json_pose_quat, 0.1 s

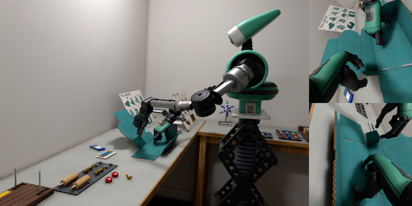R 461 -8 807, 4 -3 -100, 64 77 0, 39, tips 15 10 114, 15 85 115, 7 44 74, -10 40 66, -21 39 60. L 557 141 895, 26 6 -96, -30 95 -2, 36, tips 15 -21 124, 24 -72 125, 6 -72 125, -10 -40 66, -21 -39 59. Base. Camera 128 1681 1292, 22 -97 -14, -97 -23 5
{"right": {"position": [0.461, -0.008, 0.807], "rotation": [0.022, 0.339, 0.940, -0.010], "gripper": 0.039, "thumb": [0.015, 0.010, 0.114], "index": [0.015, 0.085, 0.115], "middle": [0.007, 0.044, 0.074], "ring": [-0.010, 0.040, 0.066], "little": [-0.021, 0.039, 0.060]}, "left": {"position": [0.557, 0.141, 0.895], "rotation": [0.132, -0.150, 0.980, 0.010], "gripper": 0.036, "thumb": [0.015, -0.021, 0.124], "index": [0.024, -0.072, 0.125], "middle": [0.006, -0.072, 0.125], "ring": [-0.010, -0.040, 0.066], "little": [-0.021, -0.039, 0.059]}, "base": [0.000, 0.000, 0.000]}

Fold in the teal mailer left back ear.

{"right": {"position": [0.462, -0.008, 0.797], "rotation": [0.018, 0.340, 0.940, -0.021], "gripper": 0.044, "thumb": [0.015, 0.011, 0.114], "index": [0.014, 0.095, 0.117], "little": [-0.021, 0.039, 0.059]}, "left": {"position": [0.559, 0.142, 0.893], "rotation": [0.125, -0.148, 0.981, 0.008], "thumb": [0.015, -0.022, 0.125], "middle": [0.007, -0.072, 0.125]}}
